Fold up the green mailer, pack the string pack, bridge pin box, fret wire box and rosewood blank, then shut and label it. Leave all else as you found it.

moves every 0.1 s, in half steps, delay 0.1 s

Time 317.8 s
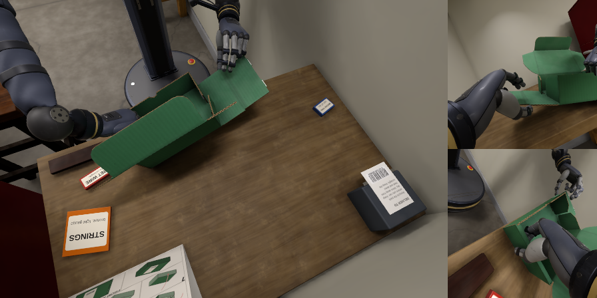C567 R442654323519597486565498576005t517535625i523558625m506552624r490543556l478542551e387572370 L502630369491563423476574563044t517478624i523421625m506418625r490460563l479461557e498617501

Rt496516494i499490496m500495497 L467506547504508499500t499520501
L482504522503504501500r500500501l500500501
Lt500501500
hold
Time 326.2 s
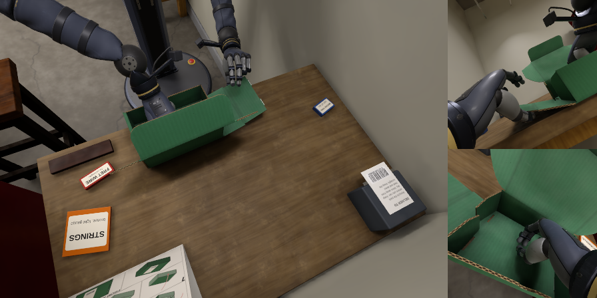C567 R471658333517598504546496411005t517540621i523560624m506559622r490540559l479540553e384571369 L510647366507537407490593536073t516497625i524409625m506409625r490460566l479461560e492617487

Rt499491503i500504501m500505504r500500503l500499503 L506484505487506499500
L503482501488508501500
Rr500500502l500500502 L501478497489508502500t499497500
Rm500506503r500500502 L498472494493508505500
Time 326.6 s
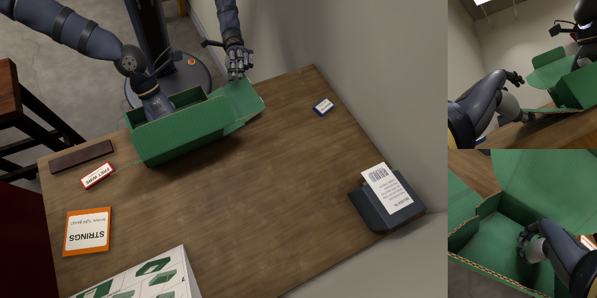C567 R471658333517598504546496411006t517539622i523562625m506558622r490541562l479539556e384571369 L511643367502527404492596527074t516498625i524409625m506409625r490460566l479461560e496617486

Rt499491502l500500502 L494466492496508505500
L492464488498506504500t500496500
L489464488502506503500
Rr500500501 L487464485509506506500
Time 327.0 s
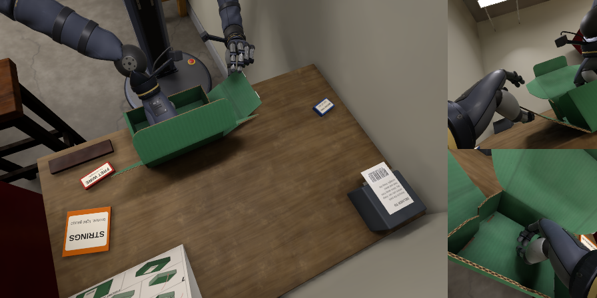C567 R471658333517598504546496411007t516538622i523563625m506558622r490541564l478539558e384571369 L509635365497524403490596525073t514497624i524409625m506409625r490460566l479461560e498617487

L485462481514504510500
L481462476518502512500
L476466473520502511500t502498500
L472472470521502510500
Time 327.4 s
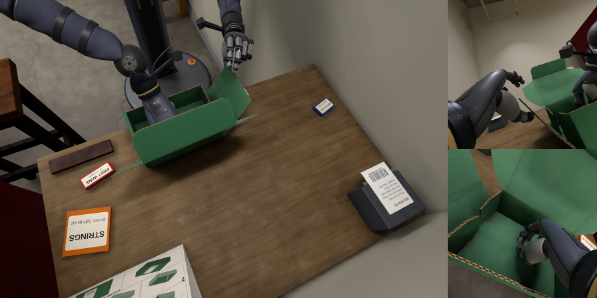C567 R471658333517598504546496411007t516538622i523563625m506558622r490541565l478539558e384571369 L505627362492535407485592536072t514496624i524409625m506409625r490460566l479461560e499617491

L467478469523502509500
L460484467525500507500t502499500
L460488467523500506500
L471492476517500503500t502500500
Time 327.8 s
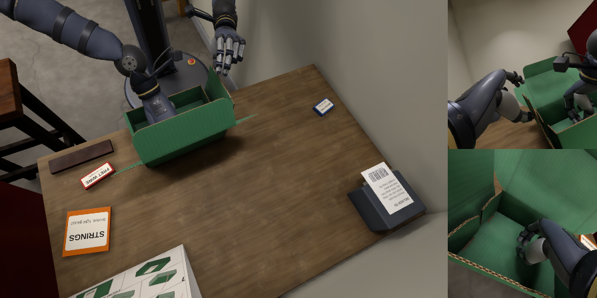C567 R471658333517598504546496411007t516538622i523563625m506558622r490541565l478539558e384571369 L498623356488550414480584551071t514496624i524409625m506409625r490460566l479461560e498617488

L486498487508500502500
hold
L501502497t502501500
hold
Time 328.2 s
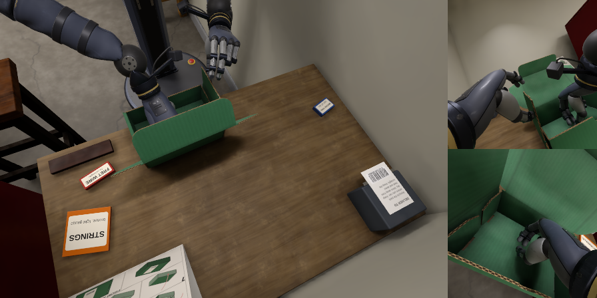C567 R471658333517598504546496411008t516538622i523563625m506558622r490541565l478539558e384571369 L495623354488554417479580556071t515496624i524409625m506409625r490460566l479461560e496617486

hold
Lt502501500
L507504500502500499500t502502500
L523512509504500499500
L541520518506500501500
L557528526508500502500
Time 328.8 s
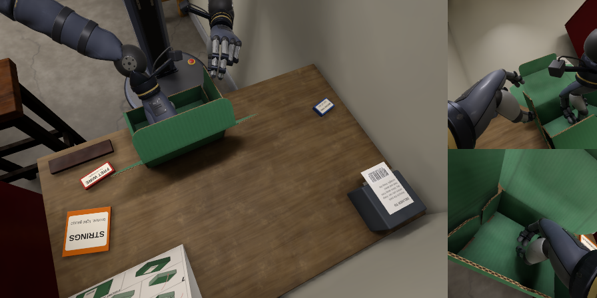C567 R471658333517598504546496411008t516538622i523563625m506558622r490541565l478539558e384571369 L497623355488555418480580557072t516497624i524409625m506409625r490460566l479461560e498617487

L563530527510500500500t500501500
L541520518
Lt499500500
hold
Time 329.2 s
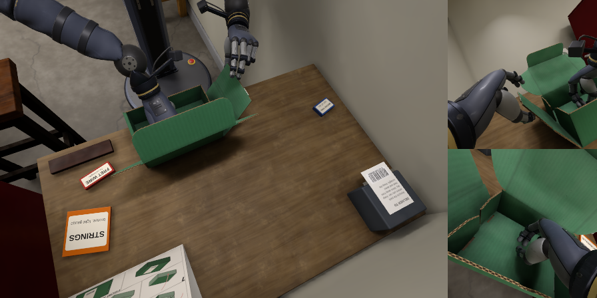C567 R471658333517598504546496411008t516538622i523563625m506558622r490541565l478539558e384571369 L508628361488560421479577561074t516498624i524409625m506409625r490460566l479461560e508615492

Lt499499500
hold
hold
L501504494
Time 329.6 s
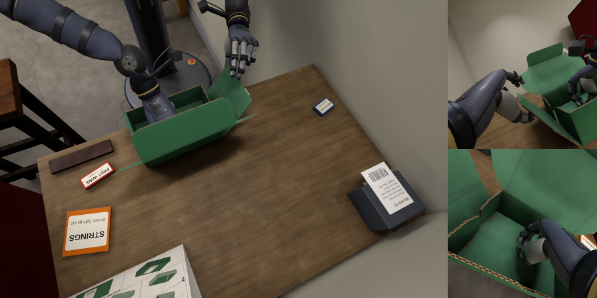C567 R471658333517598504546496411008t516538622i523563625m506558622r490541565l478539558e384571369 L508629361488560421479577561073t515498624i524409625m506409625r490460566l479461560e508615492

hold
hold
hold
R494520502503500498500 L509504503495480521500
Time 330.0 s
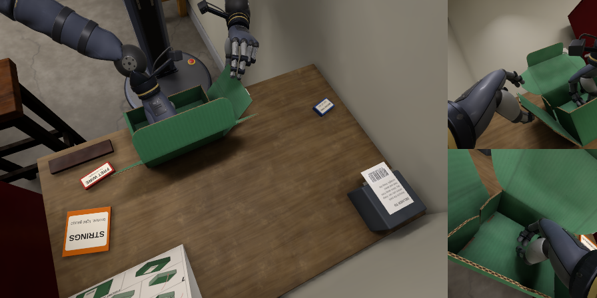C567 R471658333517598504546496411008t516538622i523563625m506558622r490541565l478539558e384571369 L508629360488560421479577561073t515498624i524409625m506409625r490460566l479461560e508615492

R494520502505500494500 L520506511490462541500t501498500i500501500m500501500
R493520500508500490500 L517512515487456545500
R493520500507500493500 L515514511488460540500
R494520502505500497500 L509514506493476525500
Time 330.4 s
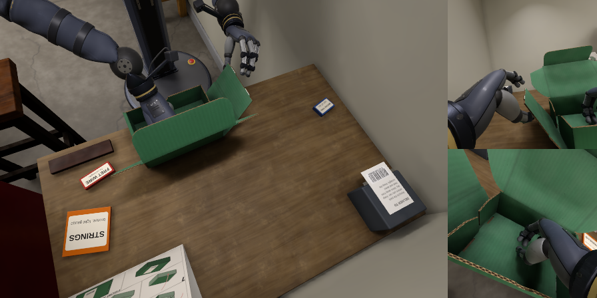C567 R471658333523597507546496411008t516538622i523564625m506558621r490541565l478539558e382571370 L511629363493551414446571546071t515496624i524410625m506410625r490460566l479461560e486618492

L506508501498490508500e478496496
Lt500501500e504500502
hold
hold
